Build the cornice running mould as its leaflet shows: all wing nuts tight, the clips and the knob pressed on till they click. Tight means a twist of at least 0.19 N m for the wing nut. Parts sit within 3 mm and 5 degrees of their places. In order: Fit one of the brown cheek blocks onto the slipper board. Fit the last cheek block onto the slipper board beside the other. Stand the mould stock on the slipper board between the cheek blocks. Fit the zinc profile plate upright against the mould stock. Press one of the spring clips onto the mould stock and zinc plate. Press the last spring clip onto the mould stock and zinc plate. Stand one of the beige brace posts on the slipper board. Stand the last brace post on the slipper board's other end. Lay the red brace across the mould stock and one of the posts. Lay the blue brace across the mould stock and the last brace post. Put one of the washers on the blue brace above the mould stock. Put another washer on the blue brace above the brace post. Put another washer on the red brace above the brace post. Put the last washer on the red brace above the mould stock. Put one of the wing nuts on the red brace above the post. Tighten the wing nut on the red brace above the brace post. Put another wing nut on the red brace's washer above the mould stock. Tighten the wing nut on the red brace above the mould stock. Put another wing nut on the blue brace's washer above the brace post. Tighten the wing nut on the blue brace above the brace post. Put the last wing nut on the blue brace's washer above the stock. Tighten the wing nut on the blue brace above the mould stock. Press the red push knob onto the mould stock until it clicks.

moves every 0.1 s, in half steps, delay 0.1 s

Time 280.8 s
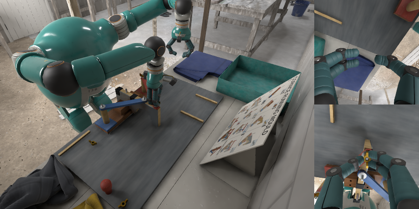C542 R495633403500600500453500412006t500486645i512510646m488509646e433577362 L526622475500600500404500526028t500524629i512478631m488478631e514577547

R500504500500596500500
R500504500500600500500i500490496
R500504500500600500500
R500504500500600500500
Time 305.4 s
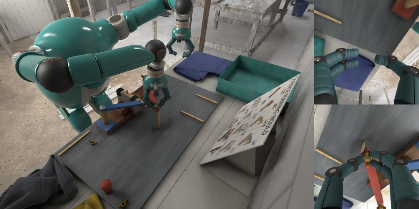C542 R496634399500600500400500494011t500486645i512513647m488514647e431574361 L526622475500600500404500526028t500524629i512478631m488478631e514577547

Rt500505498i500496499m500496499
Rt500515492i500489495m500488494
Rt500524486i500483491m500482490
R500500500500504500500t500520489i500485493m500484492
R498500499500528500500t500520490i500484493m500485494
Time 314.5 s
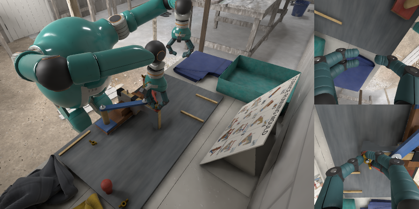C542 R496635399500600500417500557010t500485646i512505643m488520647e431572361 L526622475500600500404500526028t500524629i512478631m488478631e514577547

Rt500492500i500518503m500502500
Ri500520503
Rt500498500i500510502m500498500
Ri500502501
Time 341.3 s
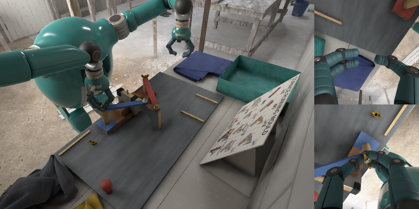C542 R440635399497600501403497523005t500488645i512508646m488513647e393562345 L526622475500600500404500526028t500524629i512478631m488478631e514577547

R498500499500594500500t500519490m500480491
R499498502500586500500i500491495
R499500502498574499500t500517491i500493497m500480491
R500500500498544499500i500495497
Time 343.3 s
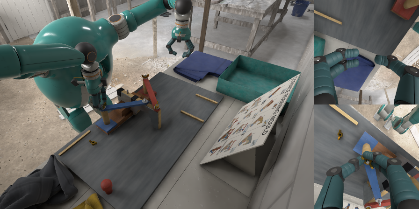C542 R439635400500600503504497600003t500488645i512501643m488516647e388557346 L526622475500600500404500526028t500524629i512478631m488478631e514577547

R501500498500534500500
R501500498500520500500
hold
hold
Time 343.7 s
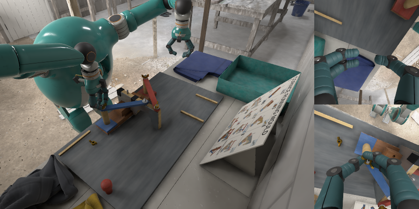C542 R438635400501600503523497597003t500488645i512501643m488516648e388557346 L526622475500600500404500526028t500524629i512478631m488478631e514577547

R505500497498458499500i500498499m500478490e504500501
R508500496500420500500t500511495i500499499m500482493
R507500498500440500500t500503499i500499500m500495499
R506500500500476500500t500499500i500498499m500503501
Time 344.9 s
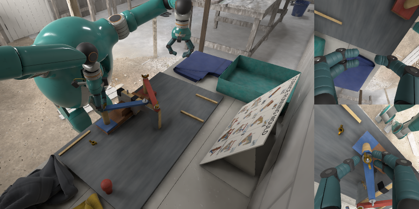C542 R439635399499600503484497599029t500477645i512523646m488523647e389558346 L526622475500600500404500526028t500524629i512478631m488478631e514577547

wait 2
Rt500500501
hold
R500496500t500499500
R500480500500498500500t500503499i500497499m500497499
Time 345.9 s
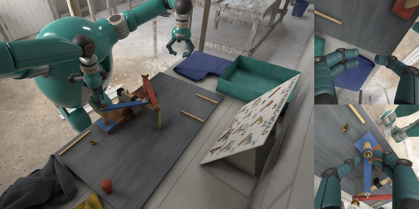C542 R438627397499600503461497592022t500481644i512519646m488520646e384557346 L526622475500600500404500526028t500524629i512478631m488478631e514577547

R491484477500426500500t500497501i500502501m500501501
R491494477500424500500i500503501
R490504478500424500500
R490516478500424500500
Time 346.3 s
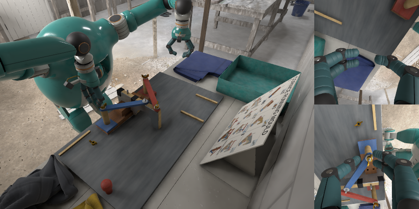C542 R436625392498600503418497557025t500478645i512521647m488521647e380560344 L526622475500600500404500526028t500524629i512478631m488478631e514577547

R490524478501422498500e484518491
R490532478501422498500
R490538478501424498500
R490542478501424498500
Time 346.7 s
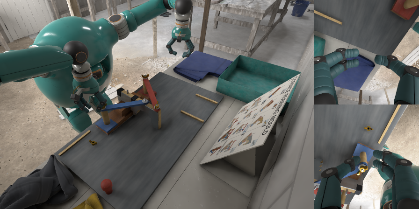C542 R434632387498600502400498502025t500478645i512521647m488521647e377565341 L526622475500600500404500526028t500524629i512478631m488478631e514577547

R490542478500422497500
R491540477500424497500e481516495
R490540478501424498500
R488540477500422497500
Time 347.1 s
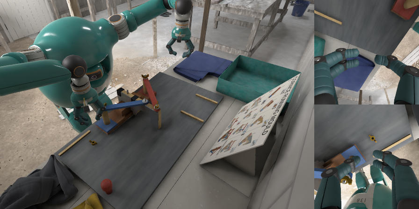C542 R432641382498600501415499447025t500478645i512521647m488521647e373570340 L526622475500600500404500526028t500524629i512478631m488478631e514577547

R488542477500424497500
R490542478500428497500
R491540482500434497500
R495540488500454497500
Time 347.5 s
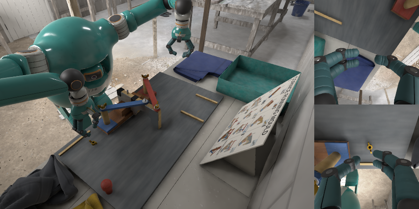C542 R430650378500600501455500410025t500478645i512521647m488521647e368575338 L526622475500600500404500526028t500524629i512478631m488478631e514577547

R496538492500474500500
R498524496
R500508500500498500500
hold
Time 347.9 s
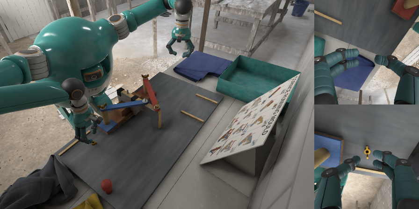C542 R429655377500600501466501406025t500478645i512521647m488521647e369578338 L526622475500600500404500526028t500524629i512478631m488478631e514577547

hold
R499514502496500502500e514500499
R500528503493500502500e524500497
R503532503
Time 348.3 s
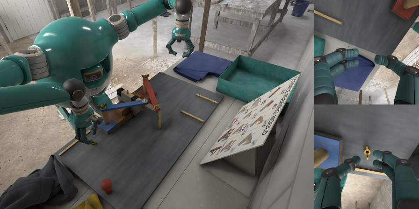C542 R429658377499600498466498406025t500478645i512521647m488521647e372578337 L526622475500600500404500526028t500524629i512478631m488478631e514577547

R500532500
R498528499
R500520500
R500514500
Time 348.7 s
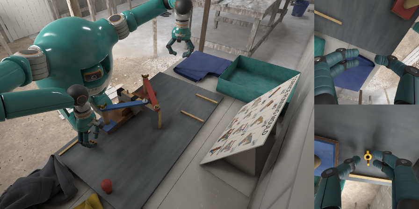C542 R429664377499600498466498406025t500478645i512521647m488521647e374580337 L526622475500600500404500526028t500524629i512478631m488478631e514577547

R500512500
hold
hold
hold
Rt500504501i500495500m500495500
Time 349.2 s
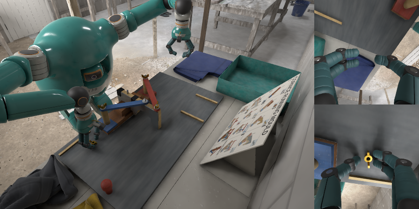C542 R429665377499600498466498406025t500479645i512521647m488521647e374581337 L526622475500600500404500526028t500524629i512478631m488478631e514577547

hold
Ri500495500m500495500
Rt500506500i500495500m500495500
R498506496t500506499i500495500m500495500
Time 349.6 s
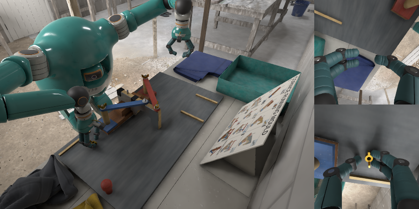C542 R430665378500600498466498406018t500481646i512516647m488516647e374581337 L526622475500600500404500526028t500524629i512478631m488478631e514577547

Rt500507499i500495500m500495500
Rt500507499i500494500m500495500
Rt500507499i500494500m500495500
Rt500507499i500494500m500495500
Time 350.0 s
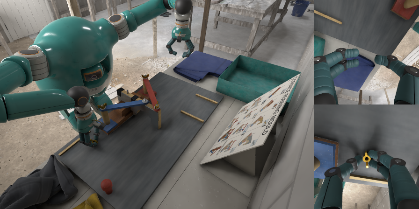C542 R430665378500600498467498406011t500482647i512510647m488510647e374581337 L526622475500600500404500526028t500524629i512478631m488478631e514577547

Rt500503499i500499500m500494500
Rt500505498i500498499m500498499
Rt500508497i500496498m500497498
Rt500512496i500493497m500496497
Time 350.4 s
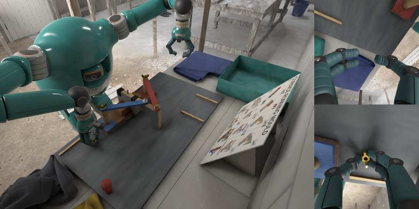C542 R430665378500600498467498406009t500482646i512508647m488508647e374581337 L526622475500600500404500526028t500524629i512478631m488478631e514577547

Rt500513495m500495497
hold
hold
R498486496t500511496
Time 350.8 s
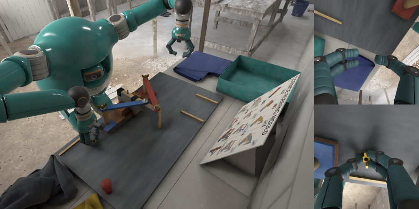C542 R430665377500600498466498406007t500484646i512507647m488508646e374581337 L526622475500600500404500526028t500524629i512478631m488478631e514577547

R501464498m500494498
R512440507
R521424515499498502500t500507498i500495498m500495498
R530416520500496500500m500494498
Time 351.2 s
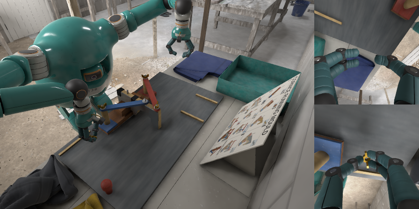C542 R432653379499600497467497406006t500485645i512508647m488509647e374576338 L526622475500600500404500526028t500524629i512478631m488478631e514577547

R536414525500496500500e534460513
R544416532502494501500e545456515
R551424535502494501500
R562440542502492501500
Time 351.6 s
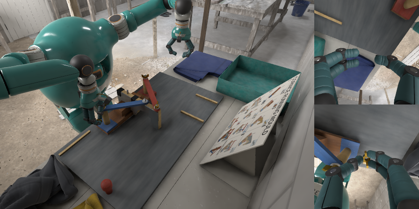C542 R441635385499600498471498404007t500484646i512508647m488509647e383568341 L526622475500600500404500526028t500524629i512478631m488478631e514577547

R571454549501492498500
R577470554501490498500
R581482555503490500500e593484536
R583488557503490500500e590488542
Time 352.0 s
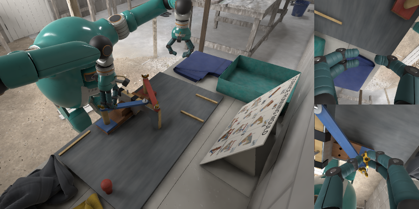C542 R458628397499600499478499403007t500484646i512508647m488509647e403564347 L526622475500600500404500526028t500524629i512478631m488478631e514577547

R580490557501490498500e585494545
R576492553501490498500t500508497e578498547
R568494547501492498500i500494497m500493497
R550506534501494498500t500510496i500493497
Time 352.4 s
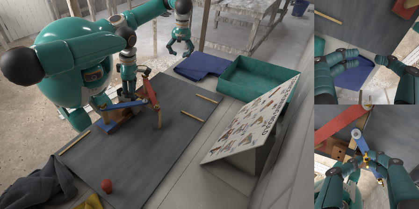C542 R474626408499600500485500401007t500484646i512508647m488509647e421563357 L526622475500600500404500526028t500524629i512478631m488478631e514577547

R527518520
R512514507500498497500t500508497i500495498
Rt500507498i500496498m500495498
R500500500501500498500
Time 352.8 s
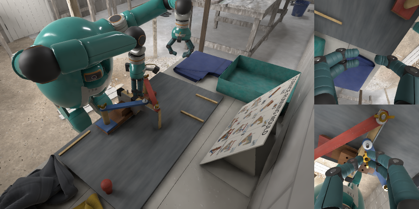C542 R478628411500600500487500401007t500485646i512508647m488509647e425565360 L526622475500600500404500526028t500524629i512478631m488478631e514577547

hold
Ri500495498
R508504496
R516508493
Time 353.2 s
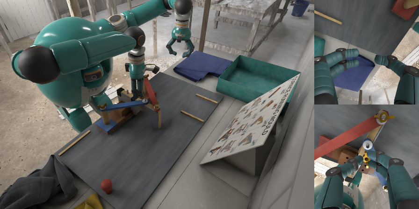C542 R479628411500600501486501401007t500484646i512508646m488509647e425565359 L526622475500600500404500526028t500524629i512478631m488478631e514577547

R522508492
R522508492
R514508496
R503506500
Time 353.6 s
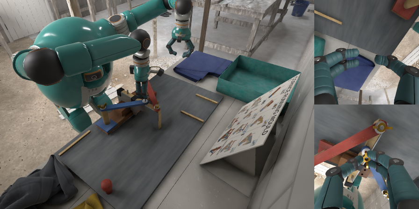C542 R483630409500600501486501401007t500485646i512508646m488509647e427567360 L526622475500600500404500526028t500524629i512478631m488478631e514577547

R500506500
R498508499
R500510500
R500512500
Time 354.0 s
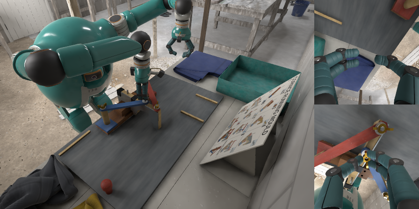C542 R483632409500600501486501401007t500485646i512508646m488509647e427568360 L526622475500600500404500526028t500524629i512478631m488478631e514577547

R500512500
R500510500
hold
Rt500508496m500494497
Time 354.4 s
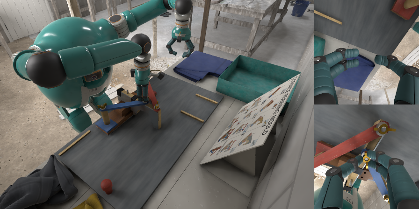C542 R483633409500600501486501401006t500485646i512508646m488509646e427568360 L526622475500600500404500526028t500524629i512478631m488478631e514577547

Rt500509496i500494498m500493497
Rt500510496
R498504499500508500500t500511496i500492497m500492497
R498504499500542500500t500515494i500489496m500489496e500490506
R498504499499580502500t500516493m500488495
R497504500500598500500
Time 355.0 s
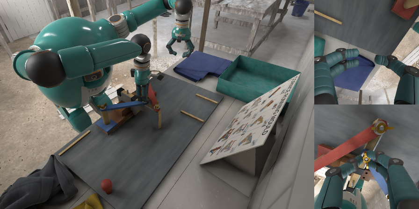C542 R483633409500600500466501406005t500485646i512507646m488508646e427566361 L526622475500600500404500526028t500524629i512478631m488478631e514577547

R497504500500602500500i500491496e494476508
R497504500500604500500
R499504502500604500500
R499504502500602500500
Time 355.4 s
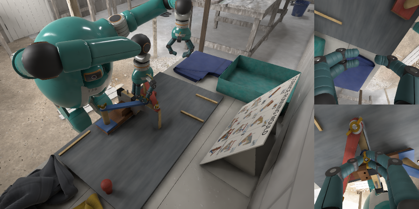C542 R483634409501600500410501456005t500485645i512506646m488508646e426562362 L526622475500600500404500526028t500524629i512478631m488478631e514577547

R499504502500602500500e498476514
R499504502500602500500
R499504502500596500500t500512495i500494497m500491496
R499504502500560500500t500504499i500498499m500497499
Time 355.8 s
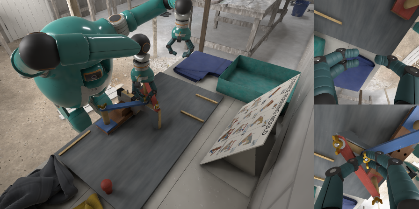C542 R483634409501600500405501530005t500485645i512506646m488508646e425557365 L526622475500600500404500526028t500524629i512478631m488478631e514577547

R499504502499522502500t500499500i500501500m500501500
Rt500498500i500502500m500502500
Rt500497500i500503500m500503500
R502502501t500496499i500505500m500504500
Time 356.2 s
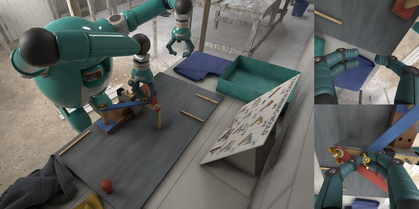C542 R483634409500600499412501547009t500483646i512507646m488510646e426557366 L526622475500600500404500526028t500524629i512478631m488478631e514577547

Rt500488499i500518500m500516500
Rt500490500i500521500
Rt500495500i500515500m500511500
Ri500505500
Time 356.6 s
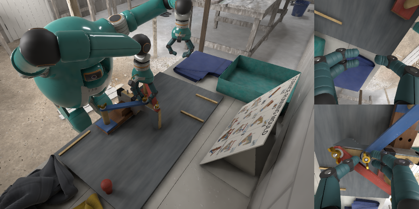C542 R483634410500600499412501547034t500473645i512524646m488523646e426557366 L526622475500600500404500526028t500524629i512478631m488478631e514577547

hold
hold
R483492489501492498500
R468486479501486498500
